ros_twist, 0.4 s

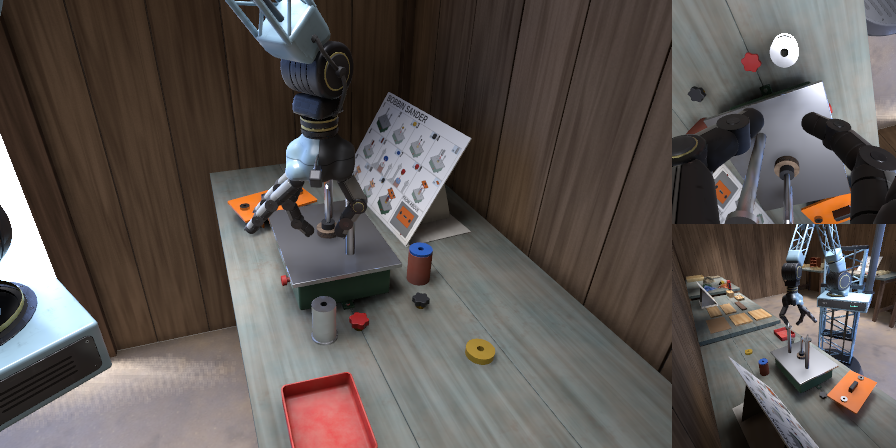R 570 -116 220, 1 -1 -100, -61 80 -1, 36, tips 0 -32 175, 30 123 158, 0 27 177, -30 124 158. Camera 56 -635 663, 62 59 -52, 68 -73 -1

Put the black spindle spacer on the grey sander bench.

twist: {linear: {x: 0.129, y: 0.114, z: 0.174}, angular: {x: 0.01, y: 0.00, z: -0.35}}
gripper: {position: 0.039}
thumb: {thumb_x: 0.000, thumb_y: -0.001, thumb_z: 0.003}
index: {index_x: 0.000, index_y: 0.003, index_z: -0.003}
middle: {middle_x: 0.000, middle_y: 0.006, middle_z: 0.002}
ring: {ring_x: 0.000, ring_y: 0.002, ring_z: -0.003}
